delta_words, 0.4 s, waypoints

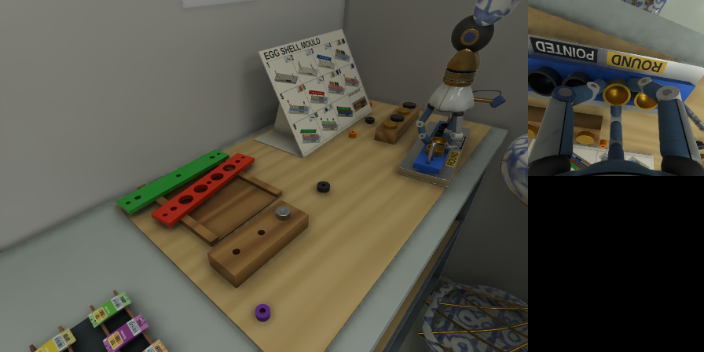R 435 367 687, 1 100 1, -84 1 -54, 36, tips 0 -25 147, 24 13 146, -22 13 146. Base. Camera 425, -3 55 83, 100 5 0

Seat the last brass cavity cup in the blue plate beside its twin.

R right 0 open 6t500497500i503501500m497501500 B500500500
